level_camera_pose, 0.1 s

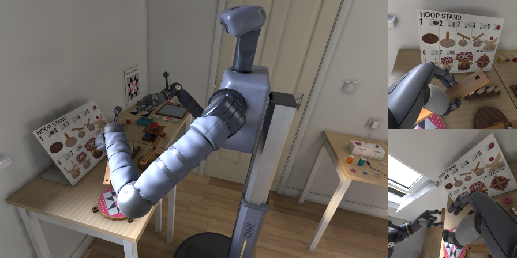R -208 462 1036, -23 20 -95, -92 26 27, 40, tips 16 20 124, 23 74 125, 6 76 125, -10 40 66, -21 39 59. L -314 573 867, 21 73 65, 98 -16 -14, 24, tips 14 -27 124, 23 -66 125, 5 -66 125, -10 -43 56, -22 -42 51. Base. Camera 1650, 4 48 88, 100 -8 0
R448616509477520405408526527040t500500500i500500500m500500500r500500500l500500500 L422643467521573565598484486024t500500500i500500500m500500500r500500500l500500500 B500500500

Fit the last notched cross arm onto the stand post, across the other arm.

R450611500474506404409533527046t500496500i500504500m500501501 L424634469524561575597480485009t503468488i498516494m500517493
